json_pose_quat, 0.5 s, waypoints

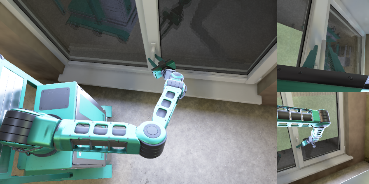R 735 414 541, -39 80 -45, -90 -44 0, 35. Camera 753 -211 1592, -11 36 -93, 99 -5 -14
{"arm": {"position": [0.735, 0.414, 0.541], "rotation": [0.278, -0.723, 0.450, 0.444], "gripper": 0.035}}

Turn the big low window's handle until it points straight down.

{"arm": {"position": [0.746, 0.365, 0.558], "rotation": [0.271, -0.721, 0.457, 0.445], "gripper": 0.106}}
